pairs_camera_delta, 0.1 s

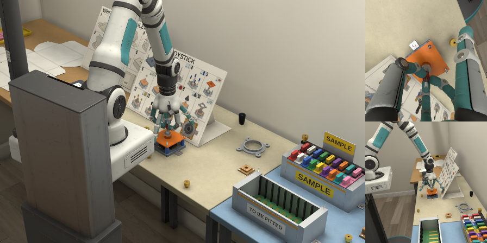R -55 24 2176, -1 86 51, -70 -37 61, 11, tips 0 -13 132, 98 -31 141, 8 11 132, -8 11 132, -94 -31 143. Base. Camera 2034, 0 -86 -52

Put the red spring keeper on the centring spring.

position x=+0 y=+4 z=+3 grip=-11 thumb thumb_x=+0 thumb_y=+2 thumb_z=-2 index index_x=+4 index_y=-2 index_z=-3 middle middle_x=-1 middle_y=-3 middle_z=-2 ring ring_x=+2 ring_y=-1 ring_z=-1 little little_x=+0 little_y=+0 little_z=+0
